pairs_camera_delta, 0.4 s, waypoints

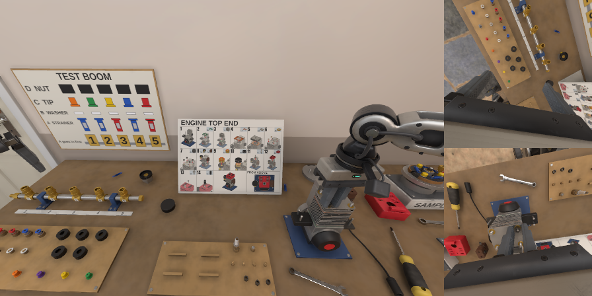R 269 132 418, -1 83 55, -100 2 -4, 17. L -414 67 309, -15 65 74, 63 -51 58, 110. Base. Camera 539, 0 -83 -55

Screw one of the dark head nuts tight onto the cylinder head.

R: position x=+1 y=+1 z=+0 rotation rx=+0.0 ry=+15.0 rz=+9.9 grip=-17 | L: position x=+0 y=+0 z=+0 | base forward=+0 left=+0 turn_left=+0.0
